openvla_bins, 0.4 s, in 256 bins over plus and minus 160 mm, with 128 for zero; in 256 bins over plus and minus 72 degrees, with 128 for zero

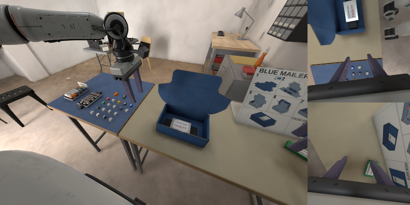R 549 144 394, -1 74 67, 77 -42 48, 83. L -78 -35 472, 11 70 70, -37 68 -63, 60. Base. Camera 473, 0 -74 -67

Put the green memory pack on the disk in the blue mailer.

197 152 140 128 136 135 166 128 128 128 128 128 128 120 128 128 128
